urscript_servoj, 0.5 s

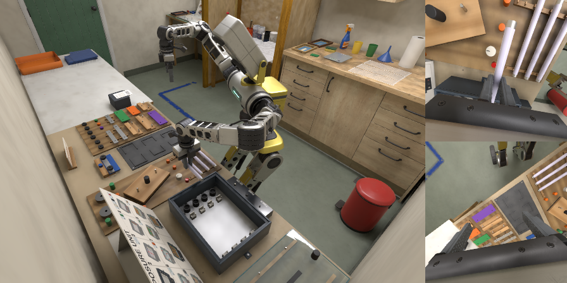R joints 149 45 -125 97 -51 98 -138, 397 -244 343, 0 0 -100, 0 100 0, 110. L joints 119 48 -124 112 -76 72 -12, 412 213 119, 1 -1 -100, -93 -37 0, 14. Torso joints 383. Base. Camera 538 977 888, -23 -74 -64, -96 29 1
servoj([2.6026, 0.7847, -2.1810, 1.6853, -0.8857, 1.7019, -2.4156]) # right
rq_move(0) # right
servoj([2.0780, 0.8397, -2.1672, 1.9524, -1.3280, 1.2586, -0.2166]) # left
rq_move(222) # left
set_torso([0.383])
set_base([0.000, 0.000, 0.0000])

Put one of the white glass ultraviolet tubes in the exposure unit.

servoj([2.6024, 0.7855, -2.1818, 1.6879, -0.8872, 1.7001, -2.4147]) # right
servoj([2.0835, 1.1862, -2.1463, 1.8761, -1.4214, 1.4250, -0.5668]) # left
rq_move(254) # left
set_torso([0.384])
set_base([0.000, 0.000, 0.0004])
